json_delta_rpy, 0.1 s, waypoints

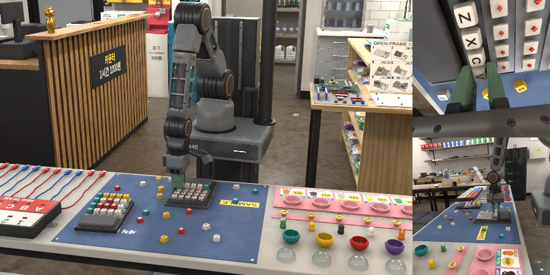R 371 -37 32, 0 0 -100, 100 9 0, 17. Base. Camera 1700 434 651, -91 -26 -31, -28 96 0

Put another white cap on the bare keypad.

{"arm": {"position": {"x": 0.0, "y": 0.0, "z": 0.6}, "grip": 0.22}, "base": {"forward": 0.2, "left": 0.0, "turn_left": 0.0}}
